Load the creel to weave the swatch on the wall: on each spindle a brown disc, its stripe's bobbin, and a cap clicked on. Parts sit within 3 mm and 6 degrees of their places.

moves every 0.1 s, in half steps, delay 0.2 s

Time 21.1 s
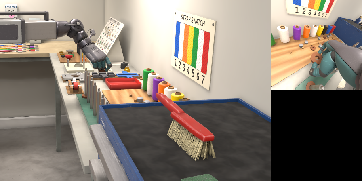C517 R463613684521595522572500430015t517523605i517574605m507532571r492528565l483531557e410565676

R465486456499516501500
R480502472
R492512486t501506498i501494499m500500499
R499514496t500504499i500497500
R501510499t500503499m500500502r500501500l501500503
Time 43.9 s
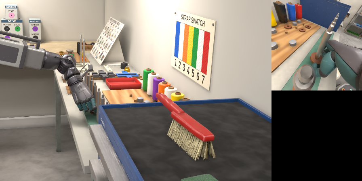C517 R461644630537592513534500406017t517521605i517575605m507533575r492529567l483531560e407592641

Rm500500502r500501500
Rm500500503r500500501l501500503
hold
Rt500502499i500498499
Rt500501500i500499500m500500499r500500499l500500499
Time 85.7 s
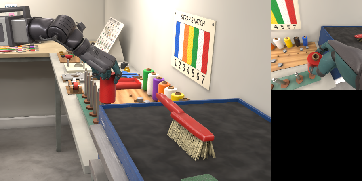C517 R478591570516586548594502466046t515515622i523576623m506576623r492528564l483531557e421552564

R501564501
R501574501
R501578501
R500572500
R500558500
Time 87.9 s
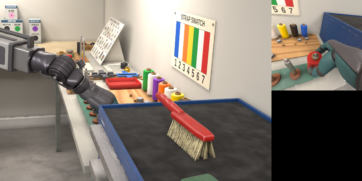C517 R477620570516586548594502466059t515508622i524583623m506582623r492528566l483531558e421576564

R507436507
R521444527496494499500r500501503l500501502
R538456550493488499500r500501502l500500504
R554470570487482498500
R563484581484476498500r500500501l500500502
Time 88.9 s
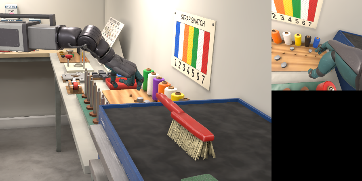C517 R495602594507593536599497489068t515506622i524589623m506589623r491531578l482532570e440559582

R566512587484474498500
R564512586484474498500
R564514586484474496500
R564514586484474496500
R563514587484474498500
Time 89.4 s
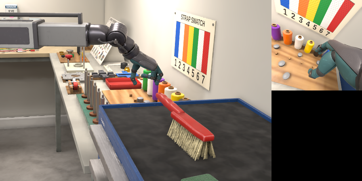C517 R513605617501598522599496515068t515506622i524589623m506589623r491531578l482532570e461559601

R561516585484474498500
R564518586486474497500
R560520581486476497500
R554520576487480498500
R542520557493488499500
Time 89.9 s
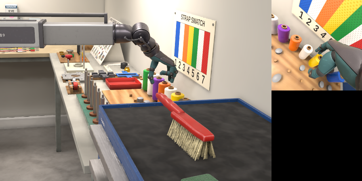C517 R530609641499600507592498540068t515506622i524589623m506589623r491531578l482532570e482560622

R528520537497494497500
R514518517
R504514504
R501510499
hold
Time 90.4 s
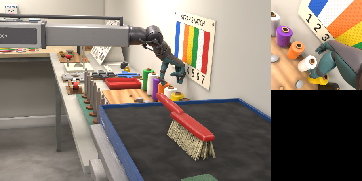C517 R540615654500600499587500550068t515506622i524589623m506589623r491531578l482532570e493564634

R500502497
hold
R500500500
hold
hold
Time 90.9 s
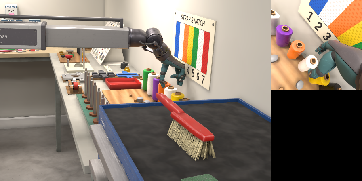C517 R540616654500600500587500550068t515506622i524589623m506589623r491531578l482532570e493566634

hold
R500498497
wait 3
R500518497t500503500i500494500m500497500
R500534494t500504500i500493500m500495500
R500536494i500493500
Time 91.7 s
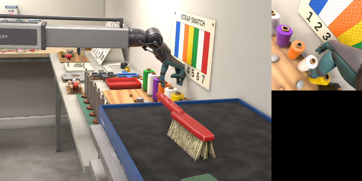C517 R540616654500600500587500550068t515506622i524589623m506589623r491531578l482532570e493566634

R500530497t499503500i500494500m500495500
R501520499i500493500m500495500
Rt500502500i500494500m500495500
Rt500503500i500495500m500495500
R500500500t500504500i500500501m500495500
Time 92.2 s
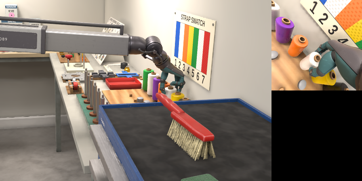C517 R540624653500600500587500550053t515511622i524578623m506582623r491531578l482532570e493573633

Rt500499500i500501500m500495500
Rm500494500
Ri500507500m500494500
Rt500502500i500498500m500499500
Rt500511499i499492499m500496498r500499498l501500499
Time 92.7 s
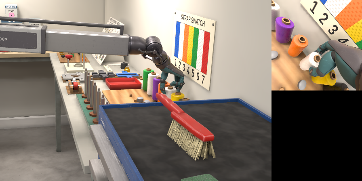C517 R540624653500600500587500550050t515511622i524578623m506575623r491531578l482532570e493573634

R500498500t501520497i499485498m500492497r500499496l501499496
R500490500t502524495i499487498m500487496l502499496
R501478499r500499496l502499496
R499460496t502524494i499487498m499487496r500499496l502500496
R493442493r500499496l501499496
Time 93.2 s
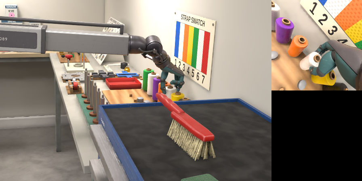C517 R540623653500600500587500550045t515514622i524576623m507574623r491530575l483531566e493572634

R475432477r500499496l501499496
R455428457t502523495r500499496l500499496
R440434444
R431444436500500503500i498486498r500499496
R427452431r500499496l500501499
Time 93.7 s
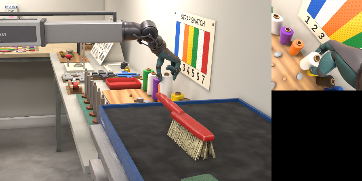C517 R533606647501600500587500549045t515515622i525576623m506573623r492529570l484530560e487559629

R427458429
R424462429r500500496l500501499
R424466429
R424466426
R424468426
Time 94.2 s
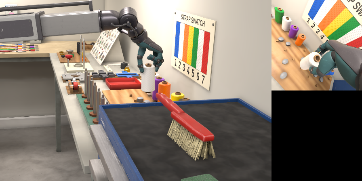C517 R513594628500600500587500549045t515515622i524576623m506573623r492528566l483531557e468548613

R424470429
R423472427
R422470426
R424472426497500503500
R429478430
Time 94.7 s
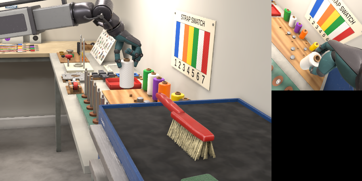C517 R491585608500600500587500549045t515515622i524576623m506573623r492528565l483531557e447541597

R436484437
R448492450
R466504466
R486512483
R497516494
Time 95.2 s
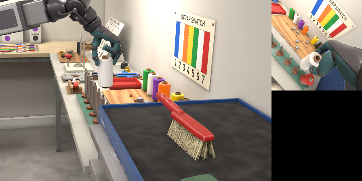C517 R473581592500600499587501549045t515515622i524576623m506573623r492528565l483531557e429537583

R501512499
R503506500
hold
hold
hold
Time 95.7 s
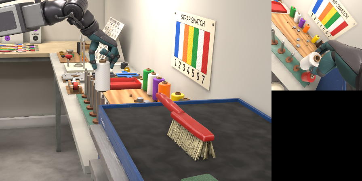C517 R472584590499600499587501549045t515515622i524576623m506573623r492528565l483531557e427539581

hold
R501500501
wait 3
R503510500
R501520499
R501526499
R501528499
R503530500501500501500
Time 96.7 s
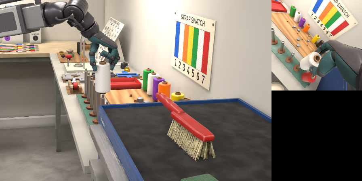C517 R472586590499600499587501549045t515515622i524576623m506573623r492528565l483531557e427541581

R503534500500500503500t501523494i498486498m501488497r500501497
R504548499500500503500
R506562500500500503500
R504574501
R501580501
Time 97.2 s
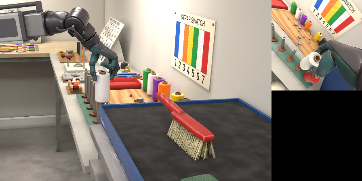C517 R473596590497600499587503550045t515515622i524576623m507574623r492529564l483531557e428549581

R500570500
R500558500
R501540501
R501524501
R501510501
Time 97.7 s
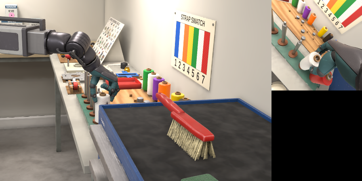C517 R473616590497600499587503550045t514515622i524576623m507574623r492529564l483531557e429565581

hold
Rt504523494
hold
R503502500t503518496i498490499m499490497r500500499
Rt500506499i499497500m500497499l501500500
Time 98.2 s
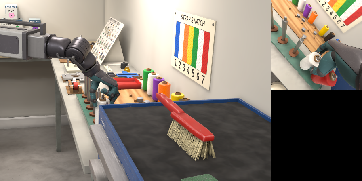C517 R473619590497600499587503550045t514515622i524576623m507574623r492529564l483531557e428567581

R501504501t499500500i500501500m500501500r499500500l500500499
Rt499499500r499500500l500500501
Ri500501500m500501500r500500499l500500501
Rt500499500m500501500r501500500
Rt500497500i500503500m500503500
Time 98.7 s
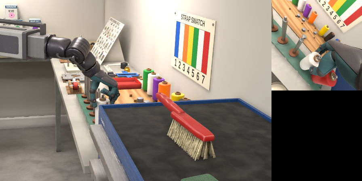C517 R473619590497600499587503550048t514513622i524577623m507575623r492529564l483531556e429568581

Rt500494499i500506500m500509500r500500503l500500502
R500496500t501492499i500510500m500512500r499501506l500500508
R500478500t501494500m500510500l500500505
R503460500t501498500i500505500l500501509
R504448507t500501500i500502500r500501503l500501505
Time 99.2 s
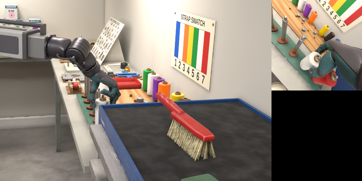C517 R473619590497600499587503550061t514507622i524584623m507583623r492529567l483531559e428567581

R507446518r500501503l500501505
R517454545501502501500r500501503l500501504
R528466574504504501500r499501503
R532478592504508501500r499501503
R534486601506510500500l500501502
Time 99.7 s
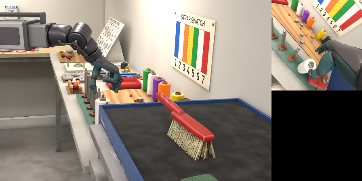C517 R474606595496600500587503549068t515506622i524589623m507589623r492531574l482532567e430557585

R536494605507510501500
R536498602507510501500r500500501
R536500602508510500500l501500501
R534502601508510500500
R534506604507510501500
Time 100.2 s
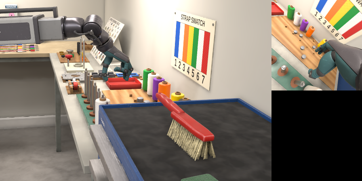C517 R484603623495600505591503541068t515506622i524589623m507589623r491532578l481532570e438554607

R534506604507510499500
R534506601507510499500
R534508601507510501500
R534510601507510501500
R534510601508510500500
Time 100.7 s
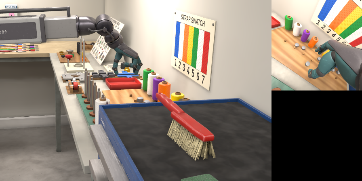C517 R493604652495599511595501532068t515506622i524589623m507589623r491532578l482532570e446556630

R536510602507508499500
R534510601506508500500
R534510601507510501500
R534510601508510500500
R534510601507510499500
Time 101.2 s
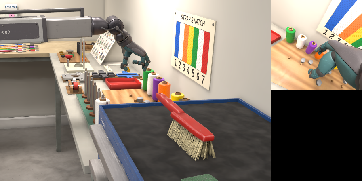C517 R502606680495598517597501524068t515506622i524589623m507589623r491532578l482532570e455559654

R533512599506510500500
R534512601507510501500
R534512598508510500500
R533514597507508499500
R529516589506508500500
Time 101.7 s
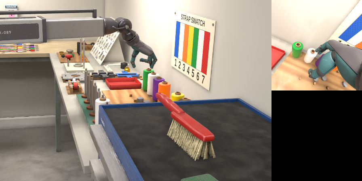C517 R512610709496597523599501514068t515506622i524589623m507589623r491532578l482532570e464562679

R525518574
R518518550
R510516524
R503514506
R501510499
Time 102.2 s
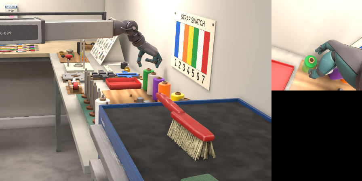C517 R519614731497596527600500509068t515506622i524589623m507589623r491532578l482532570e471566699

hold
hold
R500500497
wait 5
R501498496
hold
hold
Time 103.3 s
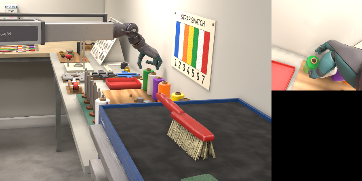C517 R519617732498596527600500509068t515506622i524589623m507589623r491532578l482532570e472569700

hold
R500516497t500502500i500498500m500497500
R499534499t500504500i500497500m500495500
R500536500i500496500
R501528499t500504500i500495500m500495500
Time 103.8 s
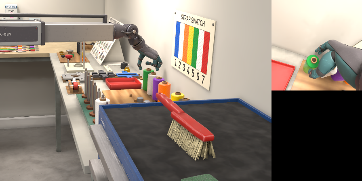C517 R519619732498596527600500509066t515507622i524588623m507587623r491532578l482532570e472570700

R501518499i500495500m500495500
Rt500503500i500495500m500495500
R500502497t500503500i500495500m500495500
Rt500503500i500495500m500494500
Rt500503500i500495500m500494500
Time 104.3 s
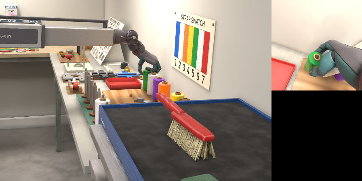C517 R519625732498596527600500509053t515512622i524581623m507580623r491532578l482532570e472576700

R501498499t500499500i500499500m500499500
Rt500509499i499497500m500496499r500499498l501500499
Rt501518497i499493500m499492498r500499496l501499497
Rt502525495i499489499m499488497l502499496
Rt502523495m499488496r500499496l502499496
R500490497t502524494i499486498m500485496r500499496l502500496
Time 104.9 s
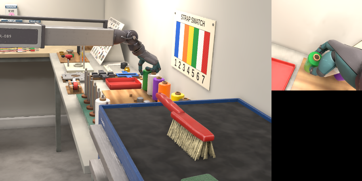C517 R519625732498596527600500509048t515514622i524578623m506577623r491531576l482532568e472576700

R500478497m500486496r500499496l501499496
R501458499t502525494r500499496l501499496
R500440497r500499496l501499496
R497418491
R496402484r500499496l500500498
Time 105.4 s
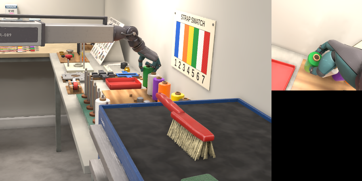C517 R519618732498596527600500509046t515514622i524576623m506575623r492530572l484530562e472572700

R492398474
R486402463t501525494r500499496l500501499
R479408447
R474418436r500500496l500501499
R471430425
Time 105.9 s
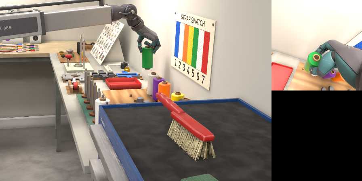C517 R517592725498596527600500509046t515514622i524576623m506575623r492528567l483530558e469550695

R467444418
R464458409
R461466403500498500500t502525494r500501497
R461478401499494501500
R463484402500488503500
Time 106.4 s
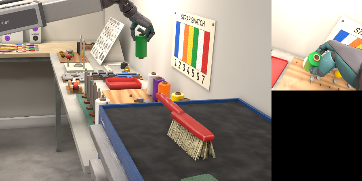C517 R507576703498596527600500509046t514514622i524576623m506576623r492528565l483531557e460535676

R460492399500486503500
R460496399500486500500
R461500401500484500500
R461504401499484501500
R461508401499486501500
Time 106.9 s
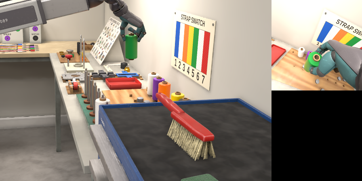C517 R496573676495596527598500520046t514514622i524576623m506576623r492529564l483531557e449532650

R460508399500486503500
R461508401500486503500
R461508401499486501500
R461510401499486501500
R463510402500486503500
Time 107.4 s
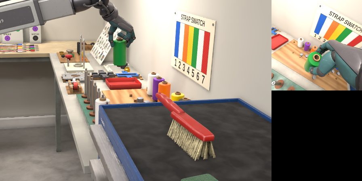C517 R484575649490596526594500533046t514514622i524576623m506576623r492529564l483531557e441534624

R461512401500484503500
R463512402497484503500
R464514406497488503500t503525494m500487497
R468516416499490501500
R478518438
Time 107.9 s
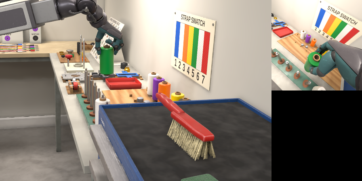C517 R473578622486596524589501546046t514514622i524576623m506576623r492529564l483531557e433537600

R488520459499496501500
R495518480
R500516494
R503512500
hold
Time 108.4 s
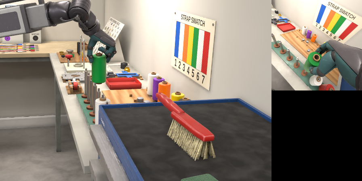C517 R467583610485596523586502550046t515514622i524576623m507575623r492529564l483531557e429540587

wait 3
R501500501
hold
R501502501
hold
hold
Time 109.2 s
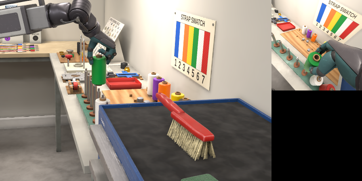C517 R468584610485596523586502550046t515514622i524576623m507575623r492529564l483531557e429542587

hold
R503508500
R501520499
R500526500
R501528501
R501530501
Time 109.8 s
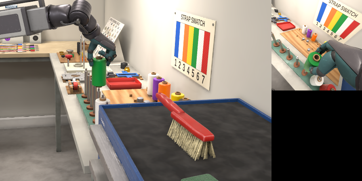C517 R468587610485596523586502550046t515514622i524576623m507575623r492529564l483531557e429544587

R501536499
R501548499
R503562500
R503574500
R500580500
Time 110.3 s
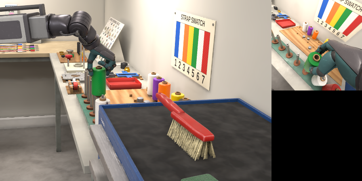C517 R467597610484596523586502550046t515514622i524576623m507575623r492529564l483531557e429552587

R500572500
R500558500
R500540500
R503524500
R503510500
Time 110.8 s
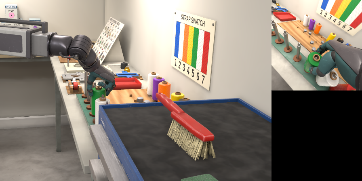C517 R467616610484596523586502550046t515514622i524576623m507575623r492529564l483531557e429568587

hold
R500502500
hold
Rt502520496i498491499m499491498r500500499
Rt501507499i499497500m500497499l501500500
R501504499t500499500i500501500m500501500r499500500l499500500
